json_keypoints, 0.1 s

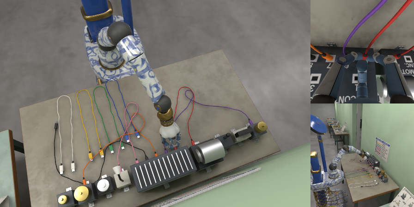R 691 140 46, 60 5 -80, 33 90 30, 13, tips 0 -6 145, 9 15 142, 18 -10 95. Base. Camera 866 -42 1086, -37 16 -92, 34 94 2
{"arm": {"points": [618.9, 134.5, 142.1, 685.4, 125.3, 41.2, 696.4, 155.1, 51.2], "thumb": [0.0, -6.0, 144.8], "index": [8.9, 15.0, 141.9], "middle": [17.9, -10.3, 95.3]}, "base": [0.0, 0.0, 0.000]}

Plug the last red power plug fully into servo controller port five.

{"arm": {"points": [622.4, 135.2, 142.7, 691.2, 131.9, 44.0, 697.8, 149.8, 50.0], "thumb": [0.0, 6.9, 136.8], "index": [-0.1, -0.1, 133.8], "middle": [17.8, -10.1, 95.5]}, "base": [0.2, 0.0, 0.000]}
